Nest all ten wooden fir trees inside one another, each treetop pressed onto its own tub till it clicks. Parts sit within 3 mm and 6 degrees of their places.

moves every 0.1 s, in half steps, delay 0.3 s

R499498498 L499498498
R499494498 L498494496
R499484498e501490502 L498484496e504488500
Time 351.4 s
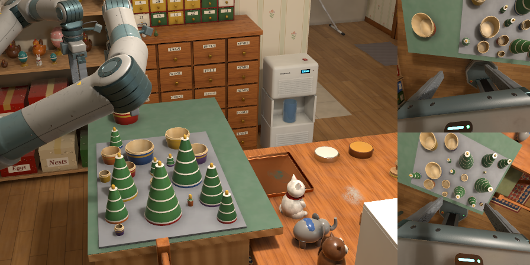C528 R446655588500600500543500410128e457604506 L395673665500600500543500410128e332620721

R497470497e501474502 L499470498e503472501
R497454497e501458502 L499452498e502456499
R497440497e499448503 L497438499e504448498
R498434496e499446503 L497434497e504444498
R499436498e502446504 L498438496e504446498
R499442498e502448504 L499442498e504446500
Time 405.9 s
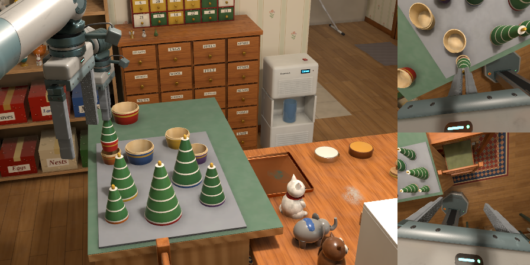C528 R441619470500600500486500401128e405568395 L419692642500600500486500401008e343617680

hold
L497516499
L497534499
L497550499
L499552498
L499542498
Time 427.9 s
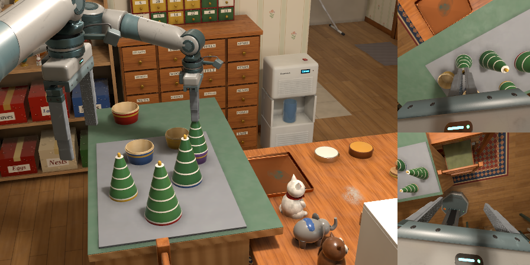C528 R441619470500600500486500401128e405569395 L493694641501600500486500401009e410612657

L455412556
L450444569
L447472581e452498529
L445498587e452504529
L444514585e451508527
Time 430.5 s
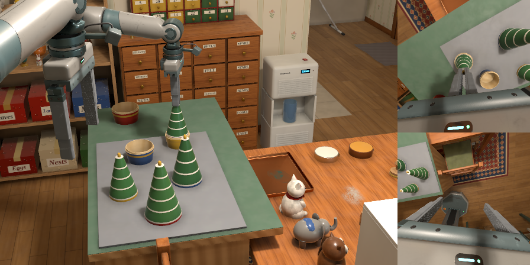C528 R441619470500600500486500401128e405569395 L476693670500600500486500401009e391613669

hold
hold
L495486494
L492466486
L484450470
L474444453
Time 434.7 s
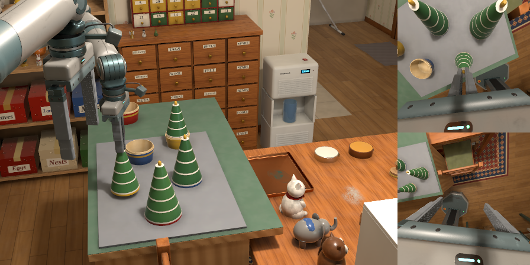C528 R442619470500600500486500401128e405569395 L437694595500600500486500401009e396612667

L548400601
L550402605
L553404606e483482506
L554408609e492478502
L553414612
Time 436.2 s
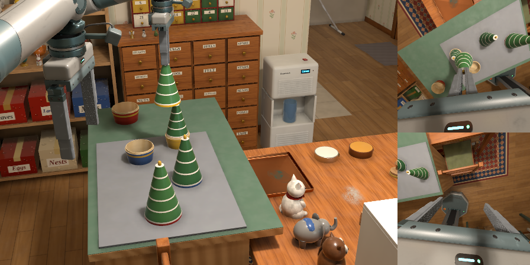C528 R442619470500600500486500401128e405569395 L471650660499600499486499401009e388604670

hold
hold
L499498498
hold
L499502498
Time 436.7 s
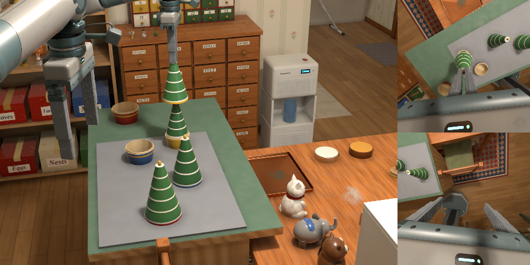C528 R441619470500600500486500401128e405569395 L476653670500600500486500401009e392603668

L497524499
L497552497
L497586497
L497612497
L497624497
L497622497e503524501
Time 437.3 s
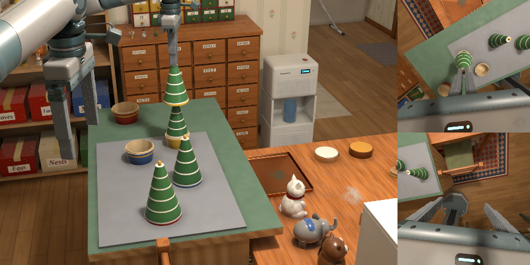C528 R441619470500600500486500401128e405569395 L476656670500600500486500401009e391604669

L497604497e506520499
L497584499
L495558498
L497538499
L497526497
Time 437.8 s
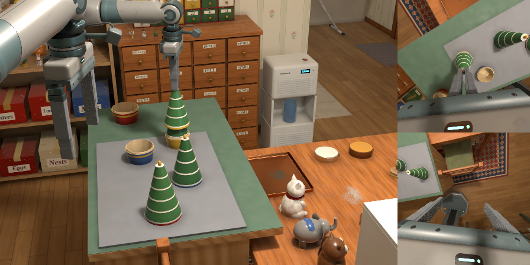C528 R442619471500600500486500401128e405569395 L476680670500600500486500401009e390609670

L497524499
L497522497
L496528500
L496528502
hold
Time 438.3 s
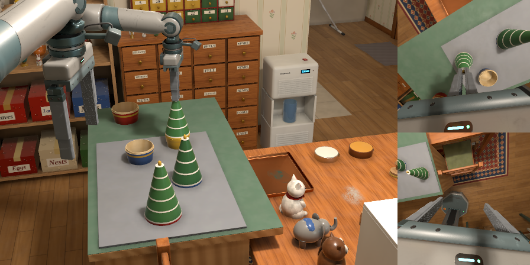C528 R441619470500600500486500401128e405569395 L476688670500600500486500401009e391612670

hold
L489488494
L479452488
L465420476
L453394464
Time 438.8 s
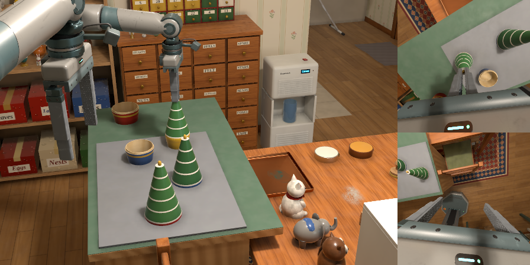C528 R441619470500600500486500401128e405569395 L476689670501600500486501401009e391612669

L436394450
L423406438
L412434432
L407464426
L403492423
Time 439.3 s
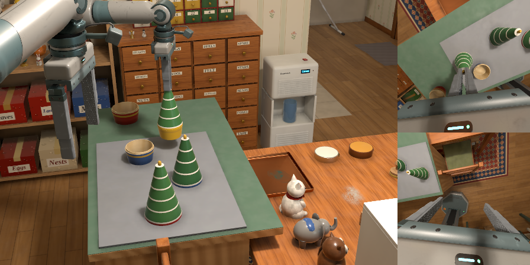C528 R441619470500600500486500401128e405569395 L468675664500600501486501401009e384611672

L404510425
L415518433
L432518448
L456512465
hold
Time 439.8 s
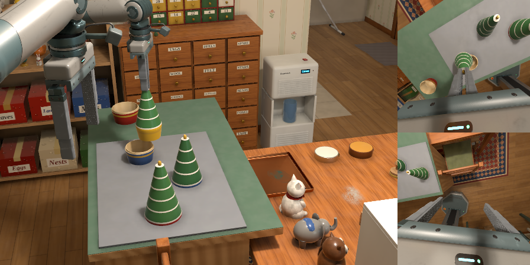C528 R442619471500600500486500401128e405569395 L450670650501600501486501401009e371613677

hold
L496498495
hold
hold
hold
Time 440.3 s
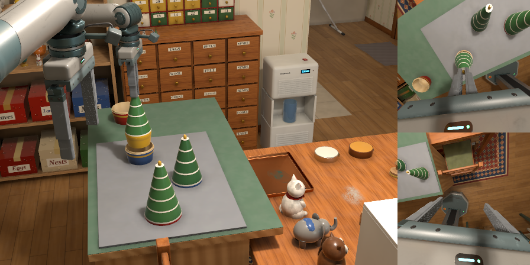C528 R442619470500600500486500401128e405569395 L444673645500600500486500401009e365614678

hold
hold
L499522498
L499546498
L497564497
L497566497
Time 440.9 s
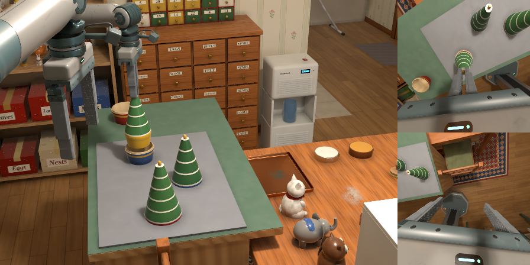C528 R441619470500600500486500401128e405569395 L444673645500600500486500401009e365614678

L497554497
L497538497
L499522498
L498512496
L498504496
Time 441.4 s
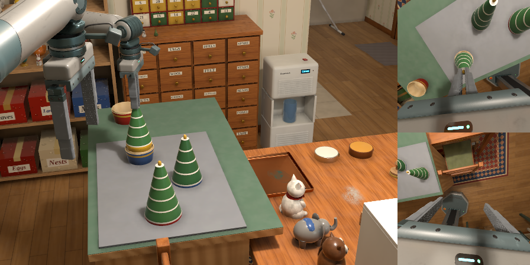C528 R442619470500600500486500401128e405569395 L444684645500600500486500401009e365615678

hold
hold
hold
hold
L497500499500500500521
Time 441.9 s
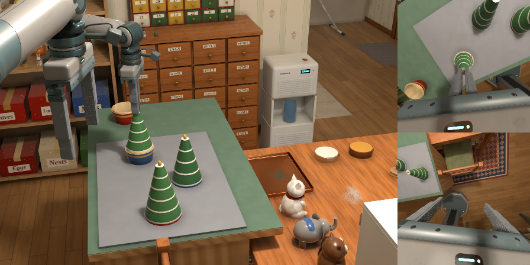C528 R441619470500600500486500401128e405569395 L444688645500600500486500401009e365615678

hold
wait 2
L502486495
L508466490
L522450477
L538448463
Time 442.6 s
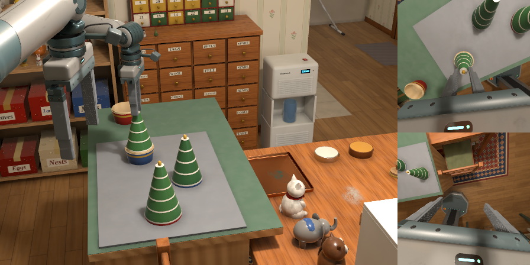C528 R441619470500600500486500401128e405569395 L444688645500600500486500401030e365615678

Re503502501 L559456447e580474479
L577470432
L592482423
L600496415500500500500
L604508411
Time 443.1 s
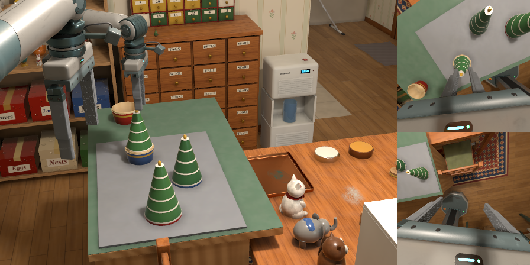C528 R441619470500600500486500401128e405569395 L449681640500600500486500401030e372614676

L603518409
L601526412
L591532419e607492431
L577536432
L557540447
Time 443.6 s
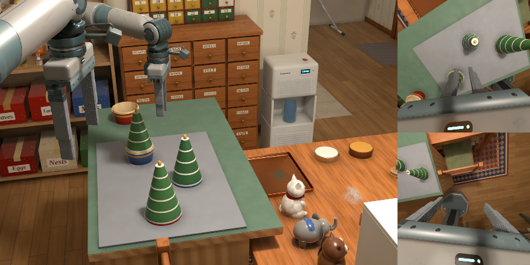C528 R442619470500600500486500401128e405569395 L469680624499600500486500401030e396608667

L538542463
L519544480
L507540490
L501532497
L499520498
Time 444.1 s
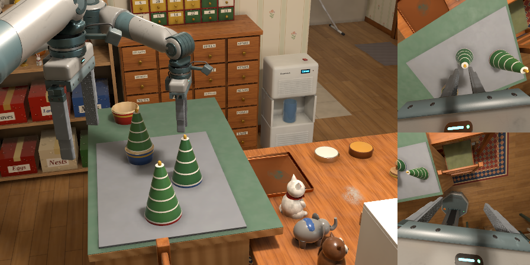C528 R442619470500600500486500401128e405569395 L484688611499600500486500401030e412608655

hold
L498502496
hold
hold
hold
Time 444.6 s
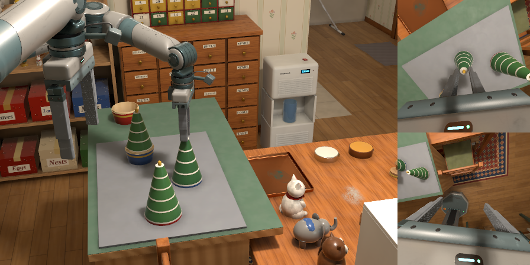C528 R441619470500600500486500401128e405569395 L486694610500600500486500401030e414611654

L497498499500500500470
hold
L497496499
hold
L496492500
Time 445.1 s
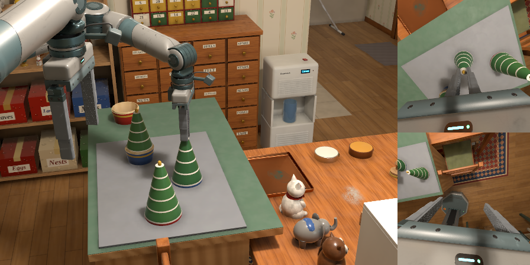C528 R441619470500600500486500401128e405569395 L486695610500600500486500401009e414611654

L491476504
L484452509
L474424516
L467400524e465468525
L457382531e458464528
L450372536e455458527
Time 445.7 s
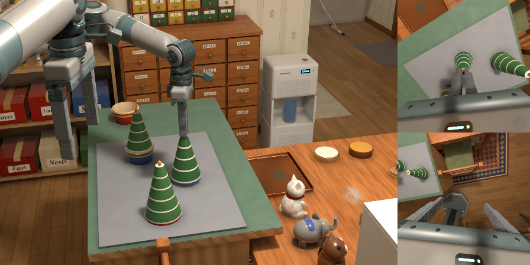C528 R442619470500600500486500401128e405569395 L484691611500600500486500401008e413610655

L445368538
L441366544
L437368549
L432372553
L425382556
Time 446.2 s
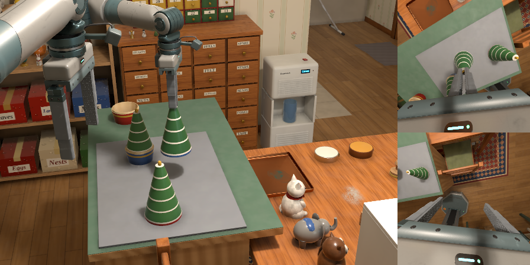C528 R441619470500600500486500401128e405569395 L476668618501600500486500401008e404603661

L420396561
L415422565
L412446567
L413476569
L415498565
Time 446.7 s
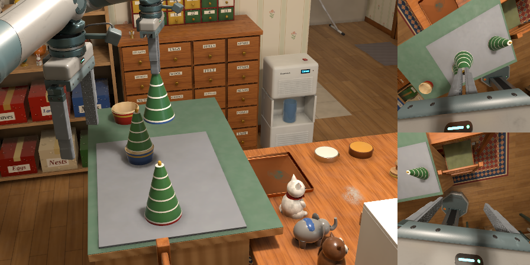C528 R441619470500600500486500401128e405569395 L463644629501600500486500401008e391600668

L428514555
L442520542
L463516526
hold
hold
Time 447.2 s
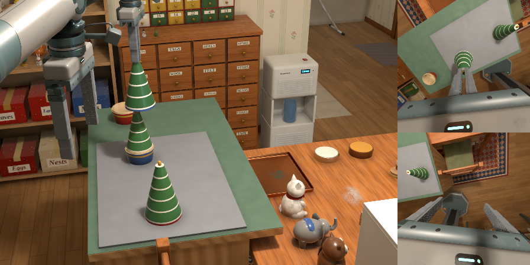C528 R441619471500600500486500401128e405569395 L446642643500600500486500401008e374607676

hold
hold
hold
L497518497
L497542497
L497574497
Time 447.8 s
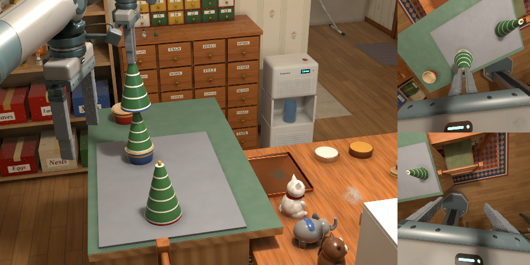C528 R442619470500600500486500401128e405569395 L444643645500600500486500401008e372609676

L497596499
L497610497
L497614497
L497612497
L497604497
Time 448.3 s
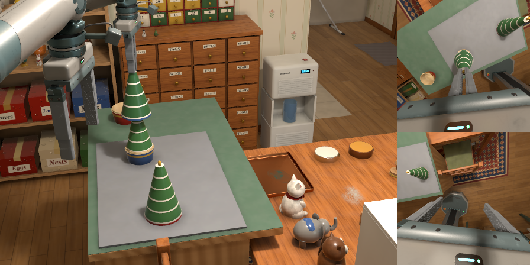C528 R441619470500600500486500401128e405569395 L444653645499600500486500401008e369611677

L497588497
L497570499
L497550499
L497534499
L497524497
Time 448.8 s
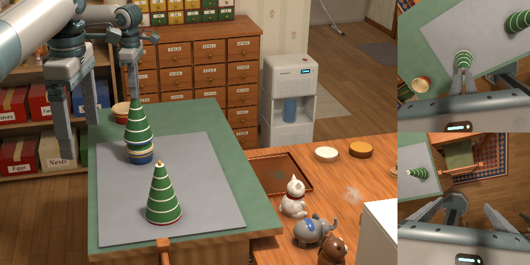C528 R441619470500600500486500401128e405569395 L444675645499600500486500401008e366615678

L497520497
L497520497
L497522499
L497524499
hold
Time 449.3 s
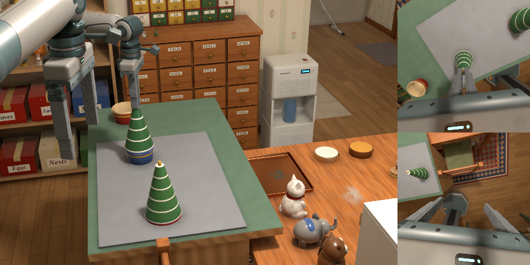C528 R441619470500600500486500401128e405569395 L444683645500600500486500401008e365615678

hold
hold
L492490512
L488462527
L480440553
L475424575
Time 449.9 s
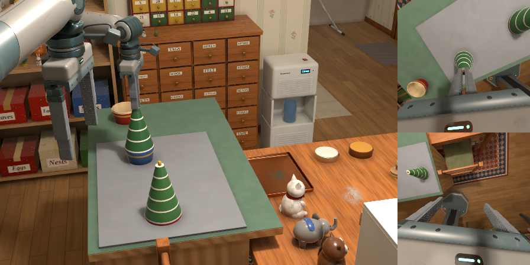C528 R441619470500600500486500401128e405569396 L444683645501600500486500401008e365615678

L465426597
L459434618
L459444631
L458454638
L457464643e465512501
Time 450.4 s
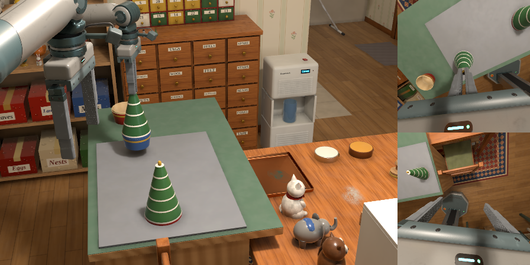C528 R441619470500600500486500401128e405569395 L440673658500600500486500401008e359616679

L456470643e474514501
L456476643
L453482642
L454490644
L454498644
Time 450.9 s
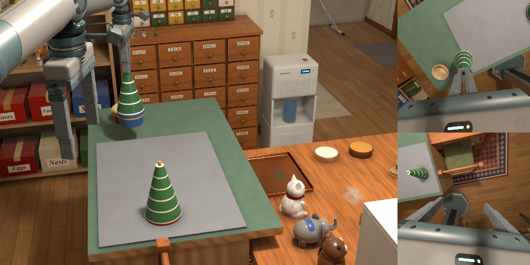C528 R442619471500600500486500401128e405569395 L432666686500600499486499401008e350618680

L458508638
L461514626
L468518603
L474516578
L484508547
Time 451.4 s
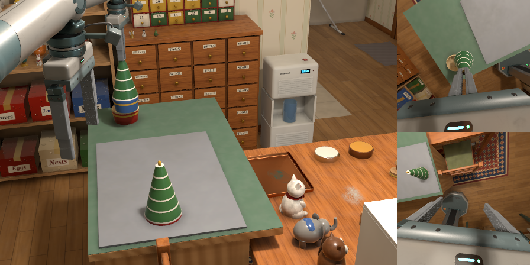C528 R441619470500600500486500401128e405569395 L424665715500600499486499401008e349618680

hold
hold
hold
hold
L497496499
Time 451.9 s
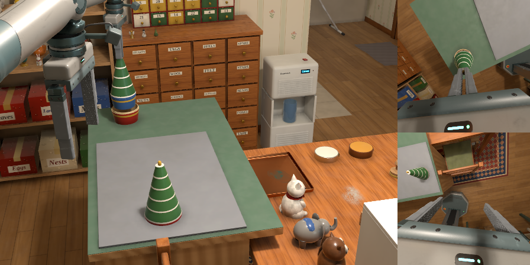C528 R441619470500600500486500401128e405569395 L420669728500600500486500401008e351617680

L497510499
L497534499
L499556498e499510498
L499568498e502512499
L499562498
L497548499
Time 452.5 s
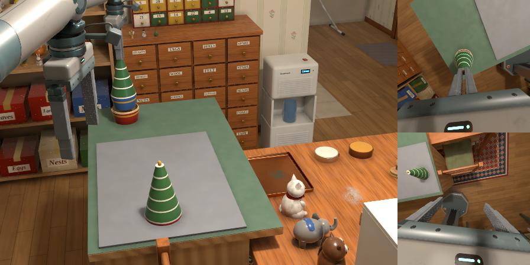C528 R442619470500600500486500401128e405569395 L421671728500600500486500401008e351617680

L497532497
L496518495
hold
hold
hold
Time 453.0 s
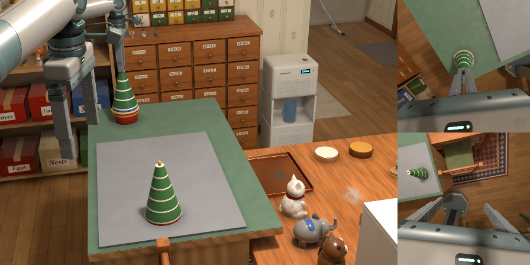C528 R442619471500600500486500401128e405569395 L421683728500600500486500401008e350619680

hold
hold
L497500497500500500521
hold
hold
L497498499
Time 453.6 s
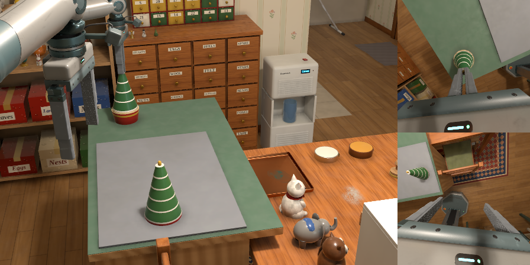C528 R441619470500600500486500401128e405569395 L421684728500600500486500401008e350619680

L500482491
L504456476
L511434456
L516426433
L520432414
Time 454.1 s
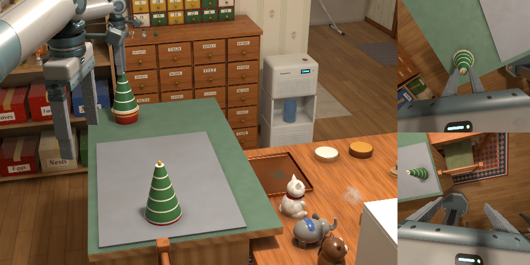C528 R441619470500600500486500401128e405569395 L421684727500600500486500401029e350619680

L526444398
L531456385
L536468371e508504498
L538478362
L539484355
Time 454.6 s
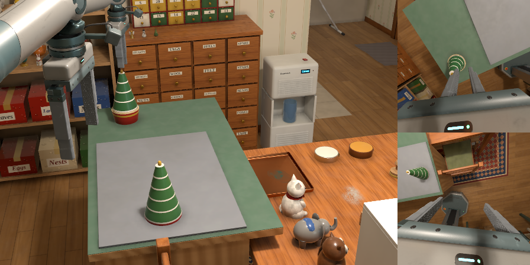C528 R441619470500600500486500401128e405569395 L425671713500600501486501401029e348619680

L540490352
L541496349
L541500349
L541504349
L541506349
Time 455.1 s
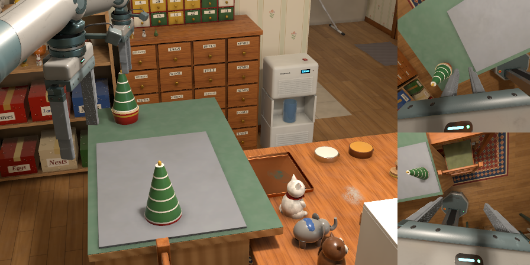C528 R441619470500600500486500401128e405569395 L433668686500600501486501401029e349619680

L541508349
L541508349
L541510349
L541512349
Re503502501 L541512349e600476474
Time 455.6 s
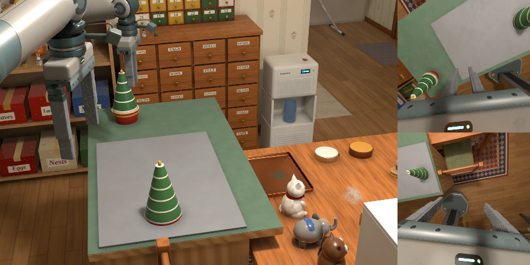C528 R441619470500600500486500401128e405569395 L442669657500600501486501401029e359616679

L541512349
L542512351
L540512352
L538514353
L540514352e620476436
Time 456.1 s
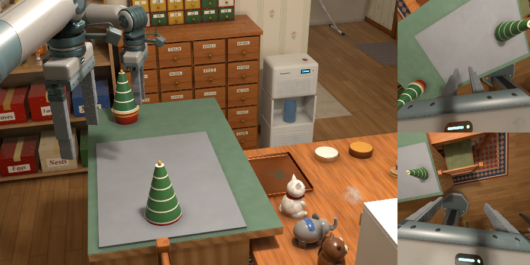C528 R442619470500600500486500401128e405569395 L450671627500600501486501401029e377612675

L538514353
L539514355
L537516360
L536518367
L533520375
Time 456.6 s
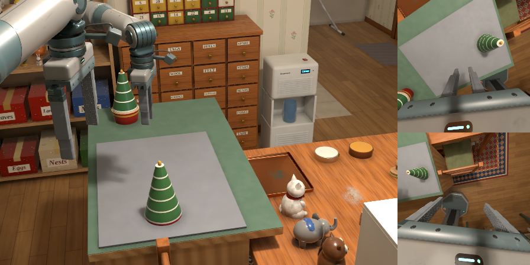C528 R442619470500600500486500401128e405569395 L459675598500600501486501401029e401607664

L530522387
L526524402e571504428
L519528421e556504439
L513530441
L507536462
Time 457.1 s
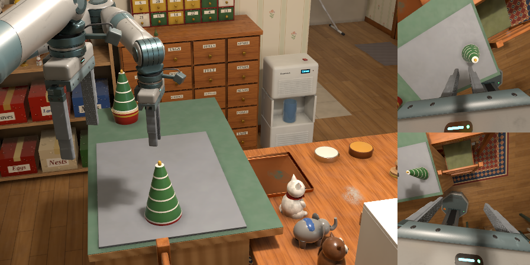C528 R442619470500600500486500401128e405569395 L466679573500600500486500401029e421606647

L503540479
L500540491
L499532498
L497522499
hold
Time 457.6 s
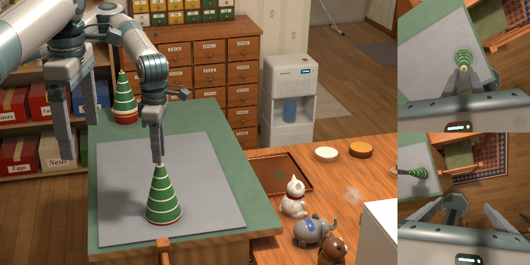C528 R441619470500600500486500401128e405569395 L469686563500600500486500401029e429608638

L497502499
hold
hold
L497498499500500500470
hold
hold
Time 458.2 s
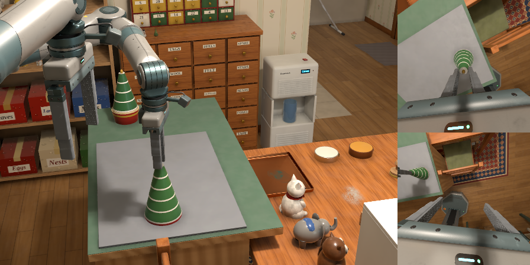C528 R441619470500600500486500401128e405569395 L469690563500600500486500401029e430610638

hold
L496488506
L492472517
L488452536
L480438557
L472432583
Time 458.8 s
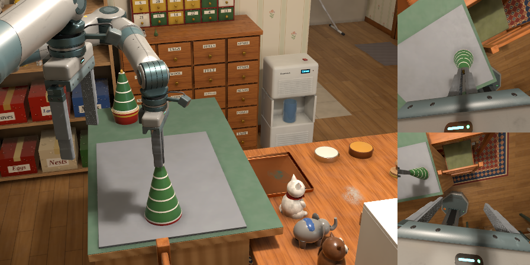C528 R441619470500600500486500401128e405569395 L469690564500600500486500401008e429610638

L464430604e424476574
L460434619e411480580
L457438627
L457442632
L456444634
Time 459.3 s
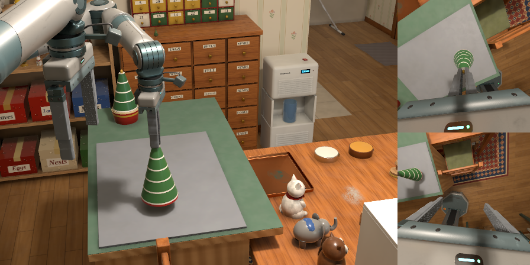C528 R441619470500600500486500401128e405569395 L465679576500600500486500401008e420606648

L454444635
L455446637
L455448637
L455450637
L454448635
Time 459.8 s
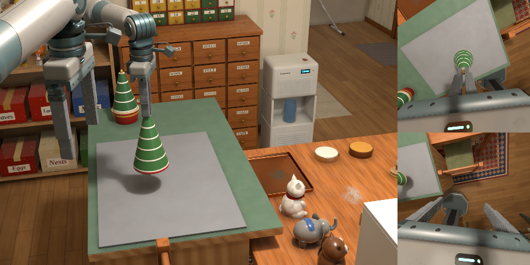C528 R441619470500600500486500401128e405569395 L457668602500600499486499401008e399606665

L455448637
L455448637
L457446636
L456446634
L456446634
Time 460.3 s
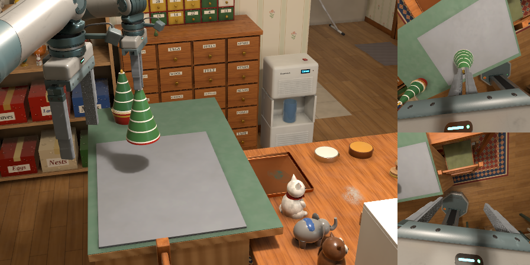C528 R441619470500600500486500401128e405569395 L449658630500600499486499401008e378609674

L461452617
L471464586
L479474556
L486482537
L490484531
